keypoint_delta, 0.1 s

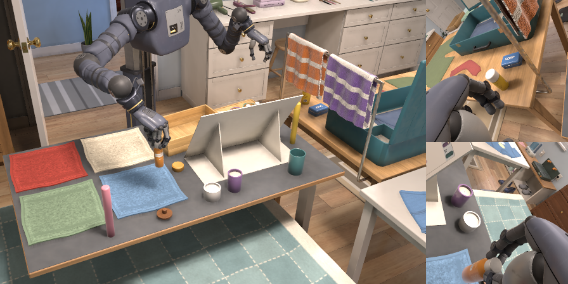R -157 796 1249, 4 100 -2, 95 -4 -30, 12, tips 15 32 124, 23 59 125, 6 60 125, -10 43 56, -22 42 51. L 246 801 2034, 8 100 -3, -92 8 38, 42, tips 15 -18 124, 24 -75 125, 6 -75 125, -10 -40 66, -21 -39 59. Base. Camera 1004, 2 53 85, 100 -3 0

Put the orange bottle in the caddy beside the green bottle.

R491497509514499497492500508t502520493i499490497m500490496r500500500l500500500 L500500500505500499496500502t500500500i500500500m500500500r500500499l500500500 B500500500
